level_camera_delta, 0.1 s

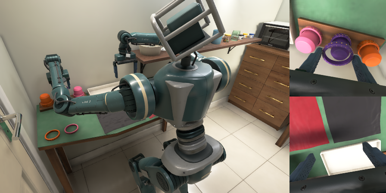R -102 409 864, 0 100 0, -87 0 -49, 110. L -504 511 855, -14 96 25, -86 1 -51, 70. Base. Camera 1374, 1 55 84, 100 -2 0

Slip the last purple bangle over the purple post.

L485504513500500500496 B500500500
